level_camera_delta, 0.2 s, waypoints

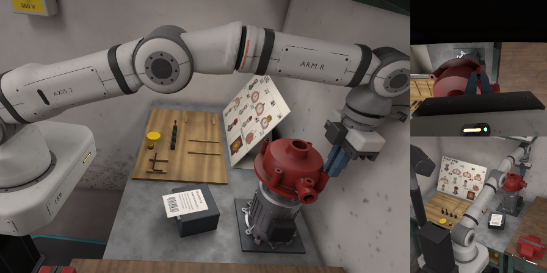R 320 346 405, 0 100 0, 10 0 -100, 8. Base. Camera 637, 6 58 81, 99 -11 0

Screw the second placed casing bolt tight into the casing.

R500500496500535500492
